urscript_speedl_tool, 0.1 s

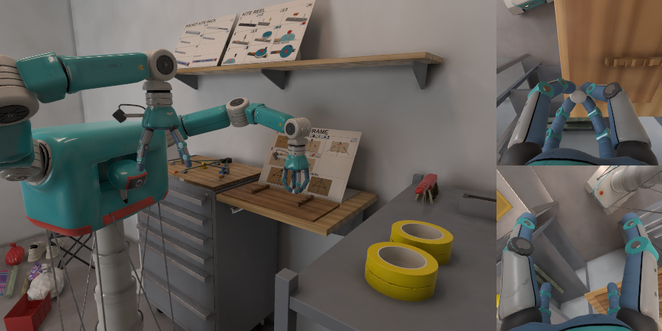R -202 162 724, 0 100 0, 44 0 90, 126, tips 0 -73 123, 72 0 123, 0 72 123, -72 0 123. L 165 337 1041, 0 100 1, -6 -1 100, 16, tips 0 14 123, 16 0 122, 0 -16 123, -14 0 123. Base. Camera 431, 0 24 97, 100 0 0

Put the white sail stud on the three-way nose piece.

speedl(in_tool([0.000, 0.000, 0.000, 0.00, 0.00, 0.00]), a=5) # right
rq_move(0) # right
set_thumb([0.000, 0.000, 0.000]) # right
set_index([0.000, 0.000, 0.000]) # right
set_middle([0.000, 0.000, 0.000]) # right
set_ring([0.000, 0.000, 0.000]) # right
speedl(in_tool([0.018, 0.056, -0.008, 0.00, 0.00, 0.00]), a=5) # left
rq_move(252) # left
set_thumb([0.000, 0.000, 0.000]) # left
set_index([0.000, 0.000, 0.000]) # left
set_middle([0.000, 0.000, 0.000]) # left
set_ring([0.000, 0.000, 0.000]) # left
set_base([0.000, 0.000, 0.00])
